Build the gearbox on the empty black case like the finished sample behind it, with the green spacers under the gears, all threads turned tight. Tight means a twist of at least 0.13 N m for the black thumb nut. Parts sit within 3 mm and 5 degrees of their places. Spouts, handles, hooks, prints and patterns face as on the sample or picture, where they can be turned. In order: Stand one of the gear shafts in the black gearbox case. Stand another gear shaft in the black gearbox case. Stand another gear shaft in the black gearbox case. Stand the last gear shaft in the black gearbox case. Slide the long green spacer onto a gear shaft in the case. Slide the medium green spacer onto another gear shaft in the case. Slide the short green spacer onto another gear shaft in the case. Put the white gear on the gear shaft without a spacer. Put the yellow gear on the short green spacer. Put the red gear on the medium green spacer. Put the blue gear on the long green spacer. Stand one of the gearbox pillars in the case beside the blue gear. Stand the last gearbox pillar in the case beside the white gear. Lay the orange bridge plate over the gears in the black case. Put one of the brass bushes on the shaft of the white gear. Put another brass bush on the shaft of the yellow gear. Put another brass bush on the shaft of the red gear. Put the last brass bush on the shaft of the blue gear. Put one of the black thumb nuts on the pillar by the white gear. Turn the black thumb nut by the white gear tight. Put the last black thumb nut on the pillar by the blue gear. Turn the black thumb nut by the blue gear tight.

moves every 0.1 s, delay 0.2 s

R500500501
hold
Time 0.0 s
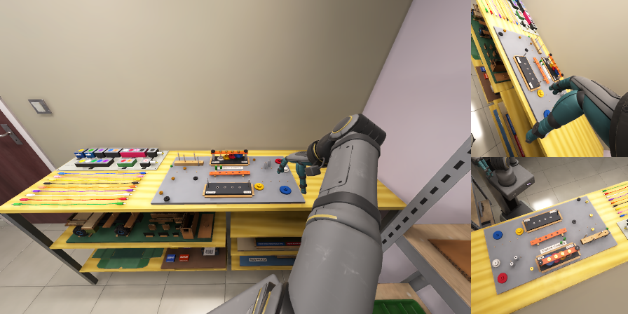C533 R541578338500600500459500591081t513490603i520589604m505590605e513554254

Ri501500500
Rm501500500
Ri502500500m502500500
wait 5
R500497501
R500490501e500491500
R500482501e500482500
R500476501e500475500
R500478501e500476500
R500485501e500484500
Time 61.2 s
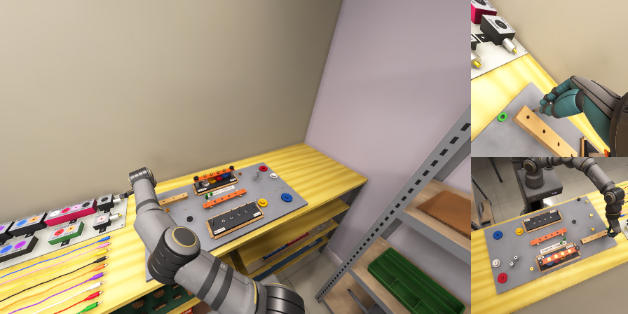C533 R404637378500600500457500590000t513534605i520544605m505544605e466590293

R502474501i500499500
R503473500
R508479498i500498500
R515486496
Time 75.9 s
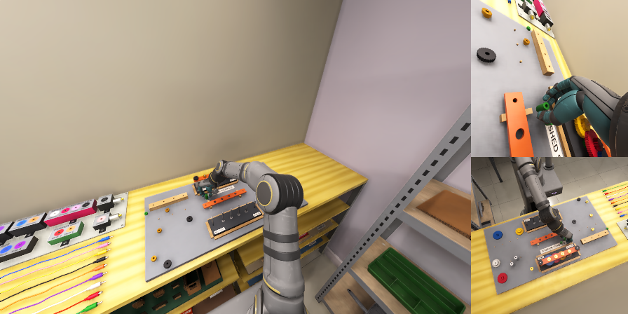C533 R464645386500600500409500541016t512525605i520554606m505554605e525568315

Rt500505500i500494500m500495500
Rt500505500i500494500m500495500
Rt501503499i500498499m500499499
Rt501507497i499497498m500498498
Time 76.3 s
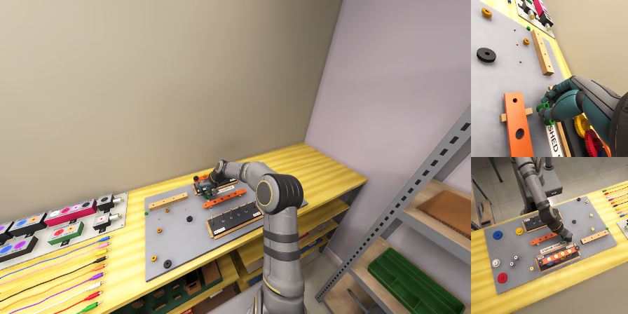C533 R464645386500600500409500541008t512529605i520548606m506550606e525568315

Rt501508497m500498498
Rt501509498i499496499m500496499
R501495500t501507498
R502487499i499495499
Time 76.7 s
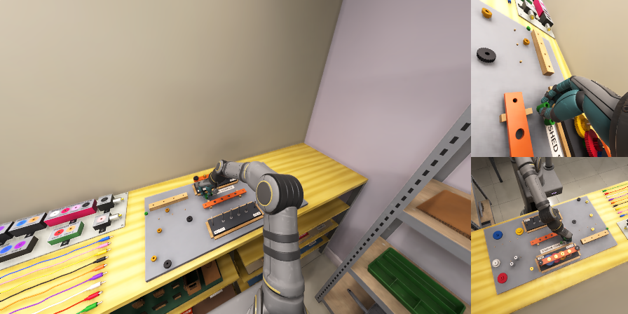C533 R464645386500600500409500541007t512530604i520549605m506550605e525568315

R507480497501503500500
R515477493500506500500
R525477488500511500500
R536479483500515500500
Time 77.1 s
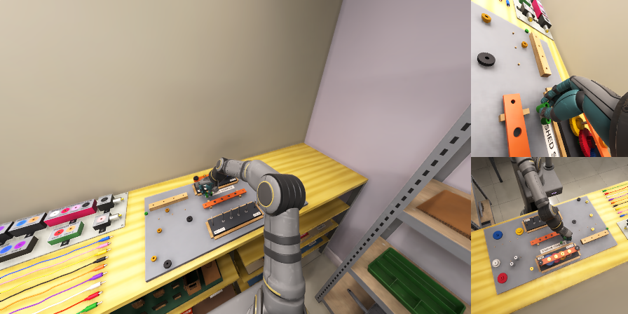C533 R466640385500600500410500544007t512530605i520548606m506549605e525565311

R544480479500518500500
R550480476500520500500
R552479475499522500500
R553479474499522500500
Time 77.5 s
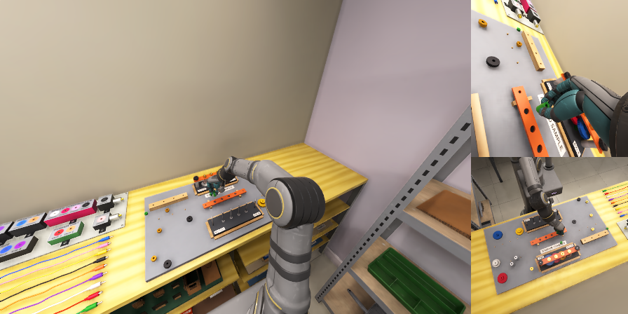C533 R480633378500600501421500561007t512530605i520548606m506549605e526556296

R553480474499523500500
R553480475500522500500
R549483477500521500500
R542488480500517500500
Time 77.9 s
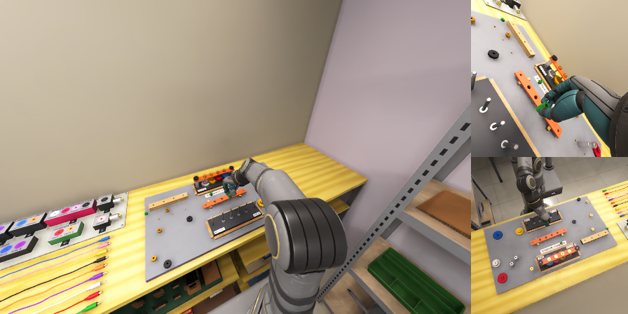C533 R498626369500600501440499580007t512530605i520548606m506549605e520551277

R532496485499513500500
R522503490499509500500
R514506495499506500500
hold
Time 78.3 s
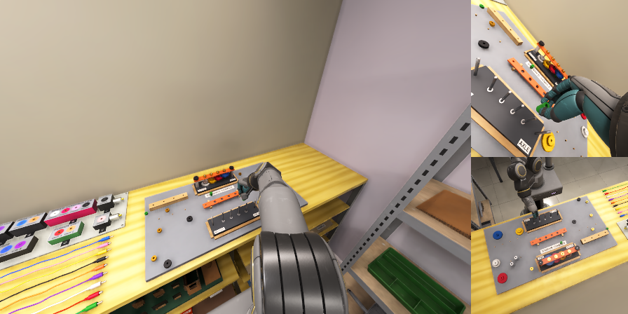C533 R511624363499600500456499590007t512530605i520548606m506549605e514551268

hold
R501500500
R500500500
hold
R500502501
R499505501500500499500
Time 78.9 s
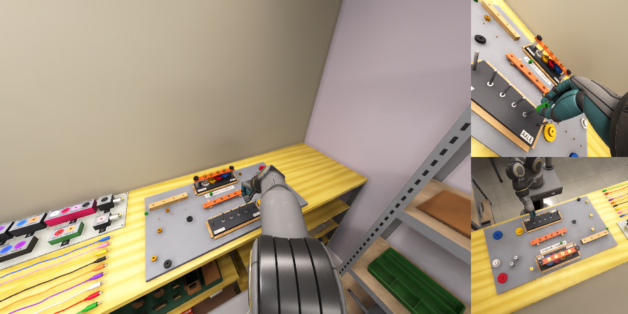C533 R512625362499600500457500590007t512530605i520548606m506549605e514552267

R499507501
R499508501
R500507501
hold
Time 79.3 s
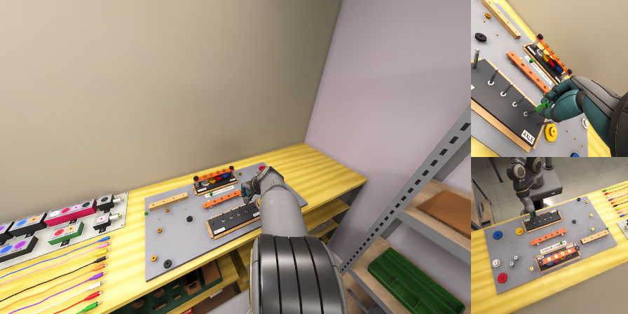C533 R512627362500600500457500590007t512530605i520548606m506549605e514551268

hold
hold
R500508502
R500516502
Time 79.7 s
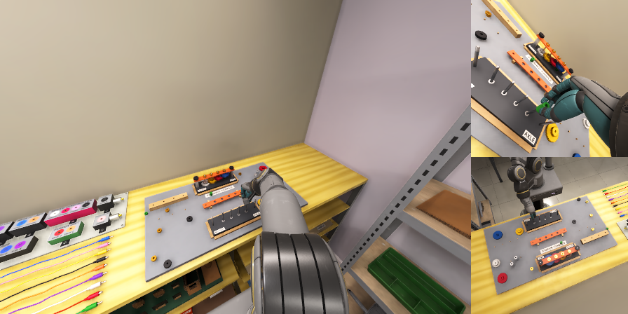C533 R512628362500600500457500590007t512530605i520548606m506549605e515551268

R500527503
R500532502
R500530502
R500523501
